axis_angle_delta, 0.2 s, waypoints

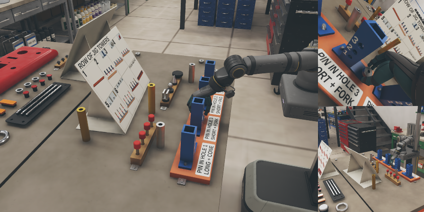R 514 418 931, -1 0 -100, 100 8 -1, 34, tips 12 16 105, 18 62 106, 3 62 106. Base. Camera 421 1298 1521, 23 -81 -54, -96 -27 0

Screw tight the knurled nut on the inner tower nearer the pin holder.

position: 0.0 0.2 0.0; gripper: 3.5; thumb: 0.0 0.0 0.0; index: 0.0 0.1 0.0; middle: 0.0 0.1 0.0
base: 0.0 0.0 0.0
